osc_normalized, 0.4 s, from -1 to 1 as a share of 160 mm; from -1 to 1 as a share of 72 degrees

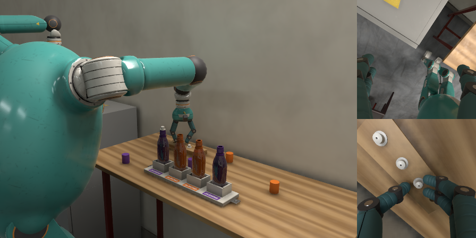R 577 -32 42, 0 -1 -100, -82 58 0, 19, tips 0 -18 145, 12 18 146, -12 17 146. L 258 429 297, -1 0 -100, 49 -87 0, 126, tips 0 75 145, 12 -74 147, -12 -74 147. Base. Camera -402 -961 501, 69 67 -26, 70 -72 0

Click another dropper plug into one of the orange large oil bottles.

[-0.001, 0.003, -0.037, 0.000, 0.000, 0.000, 0.89, 0.000, 0.019, 0.000, 0.000, -0.025, 0.000, 0.000, -0.025, 0.000, 0.000, 0.000, 0.000, 0.000, 0.000, 0.000, -1.00, 0.000, 0.000, 0.000, 0.000, 0.000, 0.000, 0.000, 0.000, 0.000, 0.000, 0.000, 0.000]
